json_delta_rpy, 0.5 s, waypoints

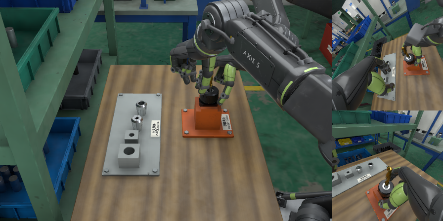R 393 131 110, 27 41 -87, 83 -55 -1, 70, tips 15 4 124, 24 89 125, 7 90 125, -10 40 66, -21 39 59. L 395 256 215, 0 0 -100, -77 64 -1, 34, tips 15 -22 124, 23 -71 125, 6 -71 125, -10 -40 66, -21 -39 59. Base. Camera 191 888 655, 32 -72 -62, -92 -40 0

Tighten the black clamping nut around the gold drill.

{"right": {"position": {"x": 1.5, "y": -0.2, "z": 0.2}, "rotation": {"roll": 0.4, "pitch": -0.2, "yaw": 21.9}, "thumb": {"thumb_x": 0.0, "thumb_y": 0.1, "thumb_z": 0.0}, "index": {"index_x": -0.1, "index_y": 0.8, "index_z": 0.1}, "middle": {"middle_x": 0.0, "middle_y": -0.1, "middle_z": 0.0}, "ring": {"ring_x": -0.1, "ring_y": 0.8, "ring_z": -0.5}, "little": {"little_x": -0.2, "little_y": 0.0, "little_z": 0.1}}, "left": {"position": {"x": 0.6, "y": -1.0, "z": 0.3}, "rotation": {"roll": -0.2, "pitch": 0.3, "yaw": 0.2}, "thumb": {"thumb_x": 0.1, "thumb_y": -0.1, "thumb_z": 0.0}, "middle": {"middle_x": 0.0, "middle_y": -0.8, "middle_z": 0.0}, "ring": {"ring_x": -0.1, "ring_y": 0.0, "ring_z": -0.2}, "little": {"little_x": 0.7, "little_y": -0.1, "little_z": -0.7}}, "base": {"forward": 0.0, "left": -0.1, "turn_left": 0.0}}
